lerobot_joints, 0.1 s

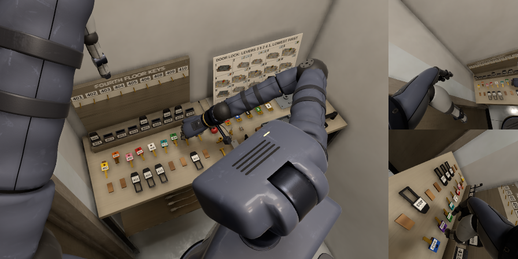R joints 87 69 -123 115 43 -18 1, 479 -264 82, 36 -16 -92, 39 92 -1, 23, tips 15 20 125, 15 74 126, 6 43 74, -10 41 66, -22 39 59. L joints 155 12 -91 59 112 -108 50, 412 48 762, 0 0 -100, -100 0 0, 96, tips 15 12 123, 21 -106 124, 4 -106 125, -13 -107 122, -28 -104 102. Torso joints 816. Base. Camera 53 176 1061, 37 -40 -84, -73 -69 1
{"right_j1.pos": 86.6, "right_j2.pos": 68.7, "right_j3.pos": -123.2, "right_j4.pos": 114.8, "right_j5.pos": 43.1, "right_j6.pos": -18.3, "right_j7.pos": 0.7, "right_grip.pos": 24, "right_thumb_x.pos": 15.2, "right_thumb_y.pos": 20.2, "right_thumb_z.pos": 124.5, "right_index_x.pos": 14.9, "right_index_y.pos": 73.5, "right_index_z.pos": 125.7, "right_middle_x.pos": 6.2, "right_middle_y.pos": 42.9, "right_middle_z.pos": 74.3, "right_ring_x.pos": -10.1, "right_ring_y.pos": 40.7, "right_ring_z.pos": 65.6, "right_little_x.pos": -21.6, "right_little_y.pos": 38.6, "right_little_z.pos": 59.5, "left_j1.pos": 155.3, "left_j2.pos": 12.2, "left_j3.pos": -91.4, "left_j4.pos": 58.9, "left_j5.pos": 112.0, "left_j6.pos": -107.8, "left_j7.pos": 49.9, "left_grip.pos": 100, "left_thumb_x.pos": 15.0, "left_thumb_y.pos": 12.0, "left_thumb_z.pos": 123.1, "left_index_x.pos": 21.1, "left_index_y.pos": -105.7, "left_index_z.pos": 124.2, "left_middle_x.pos": 4.0, "left_middle_y.pos": -106.2, "left_middle_z.pos": 125.3, "left_ring_x.pos": -12.5, "left_ring_y.pos": -106.9, "left_ring_z.pos": 121.5, "left_little_x.pos": -28.1, "left_little_y.pos": -104.4, "left_little_z.pos": 102.2, "t1.pos": 816.0, "forward.pos": 0.0, "left.pos": 0.0, "turn_left.pos": 0.0}

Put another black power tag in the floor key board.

{"right_j1.pos": 96.2, "right_j2.pos": 64.8, "right_j3.pos": -135.5, "right_j4.pos": 112.9, "right_j5.pos": 59.4, "right_j6.pos": -13.7, "right_j7.pos": -6.8, "right_grip.pos": 24, "right_thumb_x.pos": 15.5, "right_thumb_y.pos": 19.8, "right_thumb_z.pos": 124.5, "right_index_x.pos": 14.8, "right_index_y.pos": 72.7, "right_index_z.pos": 125.7, "right_middle_x.pos": 6.1, "right_middle_y.pos": 43.1, "right_middle_z.pos": 74.0, "right_ring_x.pos": -10.2, "right_ring_y.pos": 40.7, "right_ring_z.pos": 65.6, "right_little_x.pos": -21.3, "right_little_y.pos": 38.6, "right_little_z.pos": 59.5, "left_j1.pos": 155.2, "left_j2.pos": 12.6, "left_j3.pos": -91.4, "left_j4.pos": 60.0, "left_j5.pos": 112.1, "left_j6.pos": -107.5, "left_j7.pos": 50.5, "left_grip.pos": 100, "left_thumb_x.pos": 15.0, "left_thumb_y.pos": 12.0, "left_thumb_z.pos": 123.1, "left_index_x.pos": 21.1, "left_index_y.pos": -105.7, "left_index_z.pos": 124.2, "left_middle_x.pos": 4.0, "left_middle_y.pos": -106.2, "left_middle_z.pos": 125.3, "left_ring_x.pos": -12.5, "left_ring_y.pos": -106.9, "left_ring_z.pos": 121.5, "left_little_x.pos": -28.1, "left_little_y.pos": -104.4, "left_little_z.pos": 102.2, "t1.pos": 819.0, "forward.pos": 0.1, "left.pos": 0.0, "turn_left.pos": 0.0}
